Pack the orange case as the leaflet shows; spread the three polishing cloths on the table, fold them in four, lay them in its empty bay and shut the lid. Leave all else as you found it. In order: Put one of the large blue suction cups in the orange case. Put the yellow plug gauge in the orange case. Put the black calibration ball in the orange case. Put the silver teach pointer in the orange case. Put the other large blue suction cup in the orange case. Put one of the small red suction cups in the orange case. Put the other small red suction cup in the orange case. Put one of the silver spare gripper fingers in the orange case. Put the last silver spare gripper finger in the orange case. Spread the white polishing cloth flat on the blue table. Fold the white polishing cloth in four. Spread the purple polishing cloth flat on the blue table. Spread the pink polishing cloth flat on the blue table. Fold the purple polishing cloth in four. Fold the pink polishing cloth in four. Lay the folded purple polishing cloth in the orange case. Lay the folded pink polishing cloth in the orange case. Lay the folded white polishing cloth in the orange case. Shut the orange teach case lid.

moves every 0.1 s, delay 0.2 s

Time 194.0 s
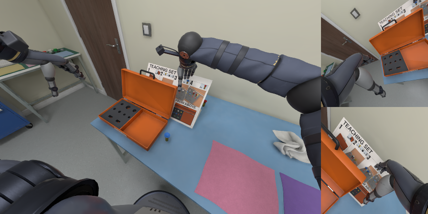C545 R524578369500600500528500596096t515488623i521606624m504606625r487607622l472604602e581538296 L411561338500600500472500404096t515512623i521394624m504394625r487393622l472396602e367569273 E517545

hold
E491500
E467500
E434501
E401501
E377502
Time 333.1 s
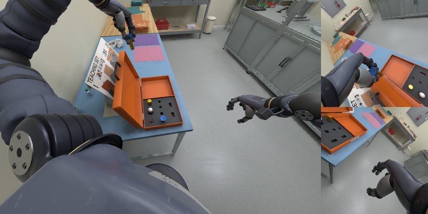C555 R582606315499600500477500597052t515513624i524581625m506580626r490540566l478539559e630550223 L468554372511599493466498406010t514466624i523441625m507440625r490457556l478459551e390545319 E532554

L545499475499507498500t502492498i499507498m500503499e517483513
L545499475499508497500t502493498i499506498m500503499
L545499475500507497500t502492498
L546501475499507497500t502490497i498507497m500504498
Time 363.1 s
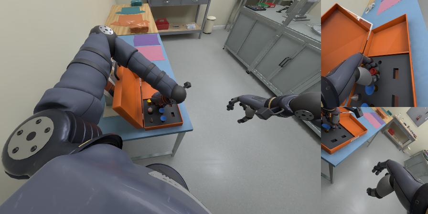C555 R582606315499600500477500597052t515513624i524581625m506580626r490540566l478539559e630550223 L498630344498600501569502428008t515465624i524442625m506443625r490459561l478460555e450546348 E532554

Lt500504500i500496500m500496500
Lt500505500i500495500m500495500l500501500
Lt500505500i500493500m500493500r500500502l500500501
Lt500504500l501500502
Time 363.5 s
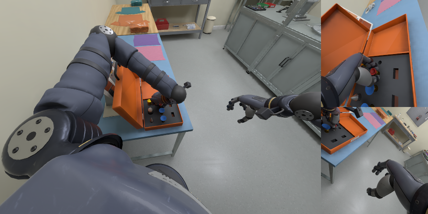C555 R582606315499600500477500597052t515513624i524581625m506580626r490540566l478539559e630550223 L498630344498600501569502428013t515468624i524440625m506440625r490458561l478459555e450546348 E532554

Lr500500502
Lr500500502
Lm500499500l500500502
Lr500500502
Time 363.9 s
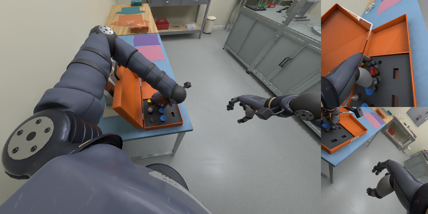C555 R582606315499600500477500597052t515513624i524581625m506580626r490540566l478539559e630550223 L498630344498600501569502428025t515473624i524433625m506433625r490459564l478460557e450546348 E532554

Lr500501501
Lr500501501l500501501
Lr500501501
Ll501501501
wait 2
L500494500e501494499
L500486500e497490499
L500476500e494485498
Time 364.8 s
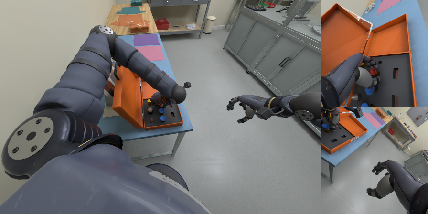C555 R582606315499600500477500597052t515513624i524581625m506580626r490540566l478539559e630550223 L498630344498600501569502428026t515474624i524433625m506433625r490460566l479461560e450546348 E532554

L499468501e490481497
L498460507500504500500e483477495
L498457514500508499500t500501500i499499500m500499500e475476493
L497461523500512498500e468480491
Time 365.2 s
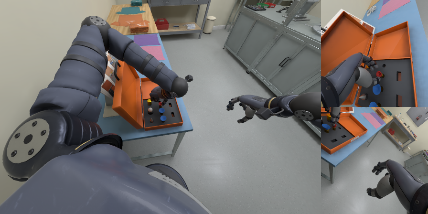C555 R582606315499600500477500597052t515513624i524581625m506580626r490540566l478539559e630550223 L498619345498600501568502427026t515474624i524433625m506433625r490460566l479461560e448540348 E532554

L495469528500515498500t500502500i500498500m500498500e465486490
L494473531500517498500
L495474531500517498500t500502500i500498500
L495474531500517498500m500499500
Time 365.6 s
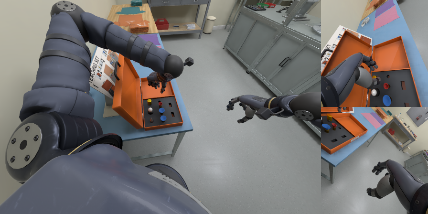C555 R582606315499600500477500597052t515513624i524581625m506580626r490540566l478539559e630550223 L496604355501600501553501415029t515475624i524431625m506431625r490460566l479461560e435532344 E532554

L495474531500517498500t500502500m500499500
L495474530500517498500i500499500
L495474530501517497500i500499500m500498500
L495474531501517497500i500499500m500499500
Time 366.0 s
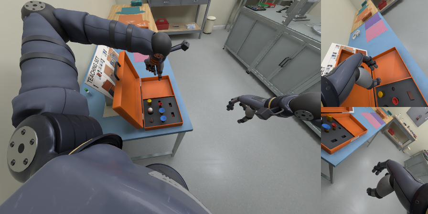C555 R582606315499600500477500597052t515513624i524581625m506580626r490540566l478539559e630550223 L494592368504600500531499405032t514477624i524430625m506430625r490460566l479461560e421531339 E532554

L495475531500516498500t501502500i500498500m500498500e483500491
L496474531500516498500i500499500m500499500
L496474531501517497500i500498500m500499500
L495474531501517497500t500501500i500499500m500499500
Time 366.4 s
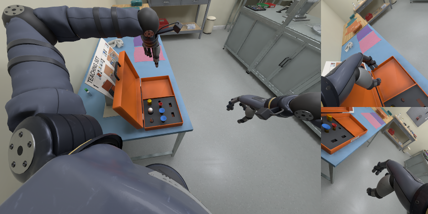C555 R582606315499600500477500597052t515513624i524581625m506580626r490540566l478539559e630550223 L492582381507600498507498400035t515478624i524428625m506428625r490460566l479461560e412532335 E532554

L494475530500517498500t500501500i500499500m500498500
L495475530500517498500i500499500m500499500
L496474531500517497500t500502500m500499500
L495474531501517497500i500499500m500499500
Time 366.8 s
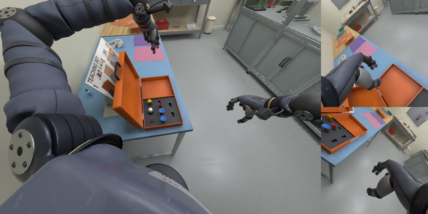C555 R582606315499600500477500597052t515513624i524581625m506580626r490540566l478539559e630550223 L490571394510599496481498402038t515479624i524427626m506426625r490460566l479461560e409533333 E532554

L492475530501516498500i500499500
L481479526502515499500i500499500m500499500
L469483521503514500500e497500498
L457491512504511501500e485504492
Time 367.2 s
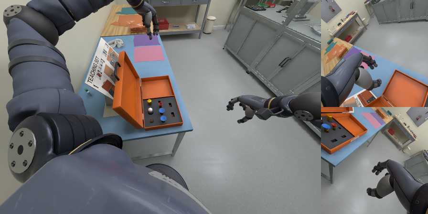C555 R582606315499600500477500597052t515513624i524581625m506580626r490540566l478539559e630550223 L487560407513599493458499409040t515481624i524426626m506425625r490460566l479461560e413532335 E532554

L452496505505508502500e477509488
L449499501505506502500e474512486
L449499501505506502500
L450500501505505503500
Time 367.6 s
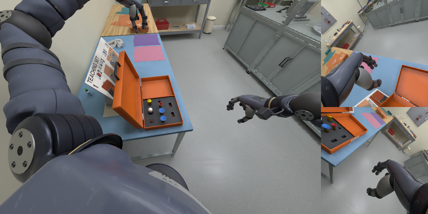C555 R582606315499600500477500597052t515513624i524581625m506580626r490540566l478539559e630550223 L469556412510599498445504417041t515481624i524425626m506425625r490460566l479461560e408534332 E532554

L451500501505505503500
L450500501504505503500
L449500501504506502500
L449500501504506502500
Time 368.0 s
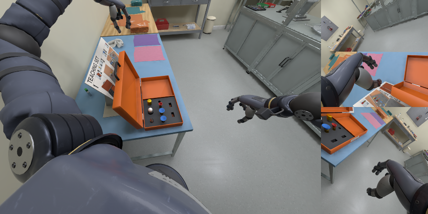C555 R582606315499600500477500597052t515513624i524581625m506580626r490540566l478539559e630550223 L447556412507600504438508422041t515481624i524425626m506425625r490460566l479461560e398539327 E532554

L450500501505505502500
L450500501505505503500
L450500501505505503500
L450500501504506503500
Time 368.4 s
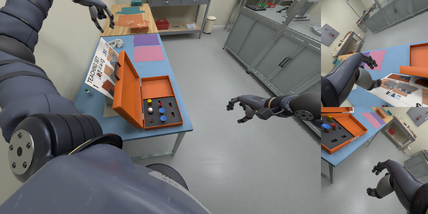C555 R582606315499600500477500597052t515513624i524581625m506580626r490540566l478539559e630550223 L425556413505599511432511427041t515481624i524425626m506425625r490460566l479461560e393543322 E532554

L450501500504506503500
L450501501505505503500e501492501
L451503502505504502500
L457513505504501502500
